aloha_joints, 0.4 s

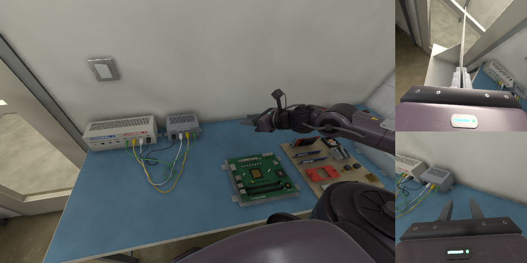R joints 76 117 -90 127 -21 3 -95, 461 -411 191, 80 22 -56, 26 -96 0, 40. L joints 87 110 -54 101 -71 14 -67, 437 570 379, 77 -3 -63, 25 -91 34, 3. Torso joints 737. Base. Head -25 46. Camera 125 -33 599, 63 -29 -72, -42 -91 0
[1.526, 1.924, -0.948, 1.767, -1.244, 0.249, -1.161, 0.02, 1.334, 2.042, -1.565, 2.225, -0.365, 0.049, -1.657, 0.37, 0.737, 0.000, 0.000, 0.000, -0.435, 0.802]

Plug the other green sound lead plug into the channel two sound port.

[1.529, 1.924, -0.946, 1.781, -1.245, 0.259, -1.158, 0.00, 1.334, 2.038, -1.565, 2.224, -0.364, 0.047, -1.656, 0.37, 0.737, 0.000, 0.000, 0.000, -0.435, 0.802]
